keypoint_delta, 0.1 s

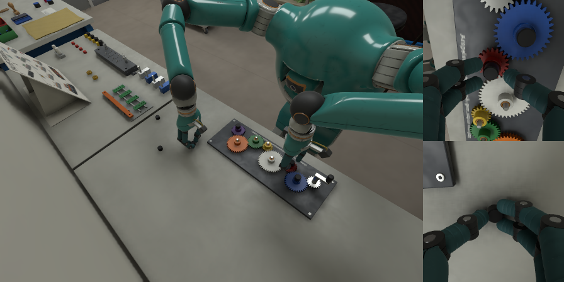R -131 621 479, -5 100 -5, -70 -7 -71, 7, tips 0 -13 145, 12 12 146, -12 11 146. L 184 581 351, 5 100 5, -70 8 -71, 22, tips 0 20 145, 12 -20 147, -12 -19 146. Base. Camera 639, -8 79 61, 99 10 0

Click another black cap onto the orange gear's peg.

R500496500495500495505500505t500520490i500485493m500485493 L500497500497500497503500503t500501500i500500500m500500500 B500500500
